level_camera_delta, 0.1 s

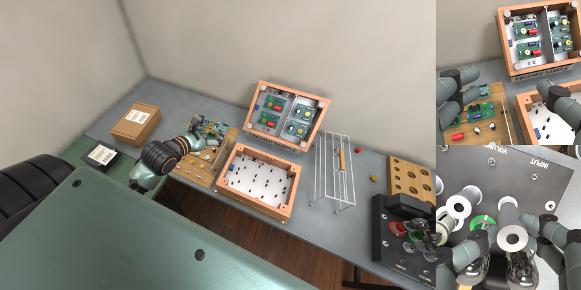R 689 649 56, -5 100 0, -99 -5 10, 18, tips 0 -17 144, 12 19 146, -12 18 146. L -16 488 402, 57 38 73, 76 10 -64, 59, tips 0 39 146, 12 -37 147, -12 -37 147. Base. Camera 1609, 0 83 56, 100 0 0

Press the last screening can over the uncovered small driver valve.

R500514501500500500485t500526487i500477490m500476490 L500500500500500500501t500500501i500500500m500500500 B500500500
